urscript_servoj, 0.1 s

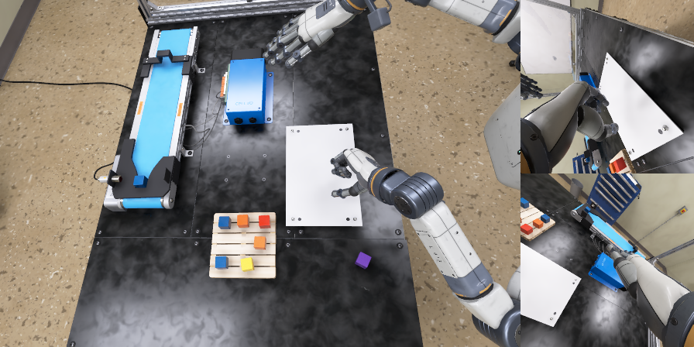R joints 102 26 -58 80 -116 105 -136, 528 -111 225, 0 0 -100, 100 0 0, 28, tips 56 104 75, 26 140 101, 5 153 102, -17 145 98, -40 123 85. L joints 66 51 -49 113 81 -67 -53, 487 103 75, 63 2 -77, 6 100 7, 25, tips 15 -19 124, 15 -75 126, 7 -44 75, -10 -40 66, -21 -39 60. Torso joints 412. Camera 562 393 753, 13 -42 -90, -99 -4 -13
servoj([1.7838, 0.4547, -1.0075, 1.3885, -2.0312, 1.8283, -2.3794]) # right
rq_move(180) # right
set_thumb([0.056, 0.104, 0.075]) # right
set_index([0.026, 0.140, 0.101]) # right
set_middle([0.005, 0.153, 0.102]) # right
set_ring([-0.017, 0.145, 0.098]) # right
set_little([-0.040, 0.123, 0.085]) # right
servoj([1.1589, 0.8875, -0.8586, 1.9755, 1.4064, -1.1756, -0.9188]) # left
rq_move(188) # left
set_thumb([0.015, -0.019, 0.124]) # left
set_index([0.015, -0.075, 0.126]) # left
set_middle([0.007, -0.044, 0.075]) # left
set_ring([-0.010, -0.040, 0.066]) # left
set_little([-0.021, -0.039, 0.060]) # left
set_torso([0.412])

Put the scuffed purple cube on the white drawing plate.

rq_move(179) # right
set_thumb([0.055, 0.103, 0.075]) # right
set_index([0.026, 0.143, 0.097]) # right
servoj([1.1589, 0.9933, -0.7823, 1.8870, 1.6802, -1.2797, -1.1782]) # left
rq_move(187) # left
set_index([0.015, -0.076, 0.125]) # left
